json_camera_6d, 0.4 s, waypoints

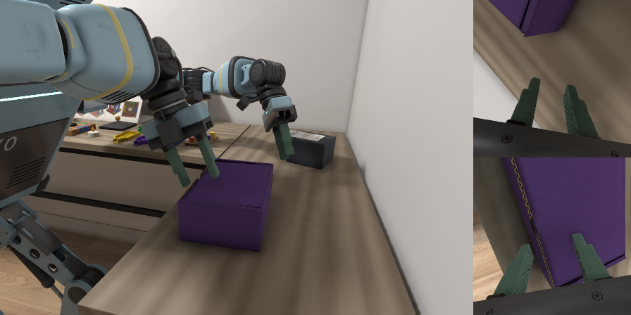R -69 32 542, 36 91 23, 91 -29 -29, 50. L 119 -12 708, 20 96 -21, -11 23 97, 30. Base. Camera 1096, 4 -95 -32
{"right": {"position": [-0.069, 0.032, 0.542], "rotation": [0.200, -0.311, 0.929, 0.913, -0.285, -0.292], "gripper": 0.050}, "left": {"position": [0.119, -0.012, 0.708], "rotation": [-0.975, 0.166, -0.150, -0.108, 0.235, 0.966], "gripper": 0.030}, "base": [0.000, 0.000, 0.000]}

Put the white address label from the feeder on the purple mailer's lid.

{"right": {"position": [-0.081, -0.007, 0.515], "rotation": [0.201, -0.311, 0.929, 0.913, -0.284, -0.293], "gripper": 0.050}, "left": {"position": [0.110, -0.060, 0.826], "rotation": [-0.821, 0.271, -0.503, -0.284, 0.570, 0.771], "gripper": 0.030}, "base": [0.000, 0.000, 0.000]}
